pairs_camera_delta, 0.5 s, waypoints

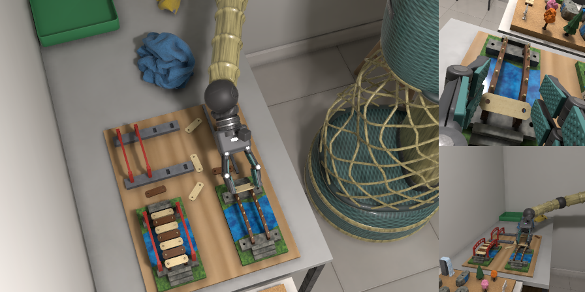R 63 96 1548, 25 97 6, -95 26 -16, 57. Camera 2299, 2 -48 -88

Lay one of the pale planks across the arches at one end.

position x=+0 y=+3 z=+5 rotation rx=+0.3 ry=-0.1 rz=+0.5 grip=-10
